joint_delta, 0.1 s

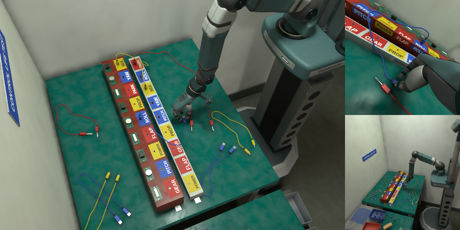R joints -1 60 115 -27 15, 535 30 35, -8 16 -98, 97 -20 -11, 4, tips 15 33 125, 16 60 125, 6 44 75. Torso joints 783. Base. Camera 879 729 1226, -21 -51 -83, -92 38 0

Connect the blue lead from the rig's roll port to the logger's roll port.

R498518488494502499t500501500i500501500m500500500 B500500500
